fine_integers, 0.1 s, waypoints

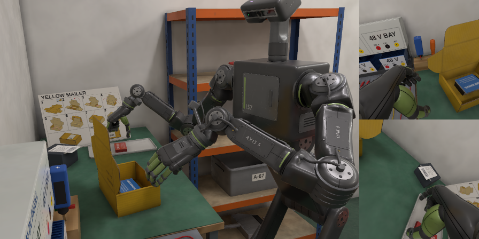R 402 -568 104, 0 0 -100, 98 -22 0, 51, tips 15 2 124, 15 91 125, 6 44 74, -10 40 66, -22 39 60. L 490 27 173, 6 -47 -88, -100 3 -8, 63, tips 14 -8 124, 21 -86 125, 4 -86 125, -13 -87 121, -27 -89 109. Base. Camera 877 761 556, -50 -82 -27, -85 52 -3
40179,-56763,10403,-24544,-19600,36,5061,1490,204,12407,1495,9148,12491,628,4384,7403,-979,4023,6633,-2157,3941,5953,49020,2702,17271,19266,-20237,5636,6319,1449,-770,12416,2111,-8585,12542,413,-8593,12509,-1285,-8660,12129,-2741,-8873,10937,0,0,0

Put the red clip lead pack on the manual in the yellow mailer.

38399,-60993,10239,-24341,-19942,158,4897,1490,376,12409,1493,8985,12492,630,4378,7368,-983,3978,6601,-2139,3943,5958,49054,2813,17243,19120,-20398,5553,6333,1457,-832,12411,2106,-8570,12536,418,-8536,12515,-1280,-8592,12129,-2734,-8832,10942,-18,24,2
